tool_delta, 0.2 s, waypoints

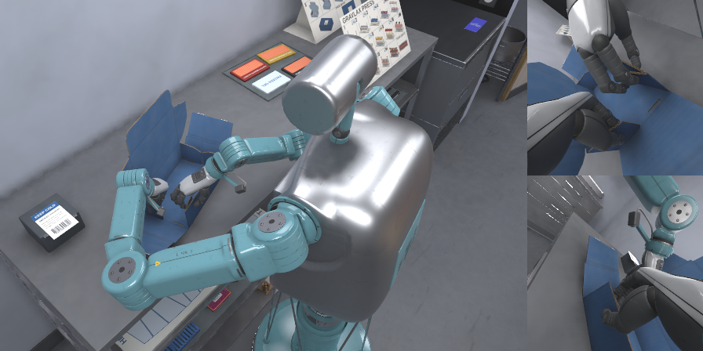R -191 975 796, -19 98 8, -93 -16 -32, 19, tips 20 33 122, 21 64 123, 4 71 123. L -300 996 796, -26 97 -2, -36 -11 -92, 0, tips 11 -39 124, 21 -50 126, 5 -51 123. Base. Camera 1040, 1 73 68, 100 -2 0

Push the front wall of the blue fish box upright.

R489493500500500511489t496505500i500497500m500495500 L504502513499502501500t507469486i498521490m500506497 B500500500
